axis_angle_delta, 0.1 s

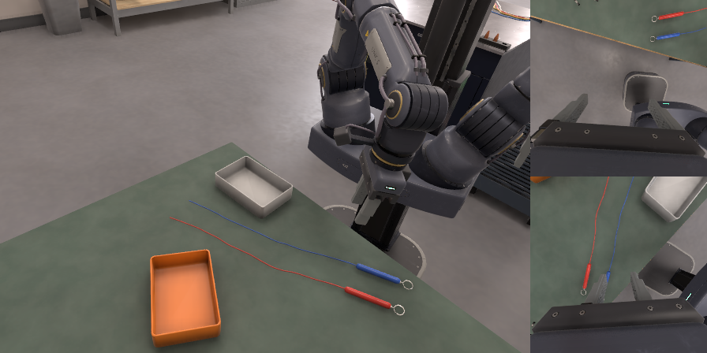R 486 79 138, 5 -12 -99, -82 -58 3, 42. L 322 333 265, 0 0 -100, 0 -100 0, 110. Camera 1031 216 630, -64 -42 -64, -60 79 8

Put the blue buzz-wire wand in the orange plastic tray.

right position: 0.1 4.4 -2.5; rotation: -0.07 -0.14 -0.99 9.6
left position: 0.0 0.0 0.0; rotation: 0.57 -0.81 0.13 0.1
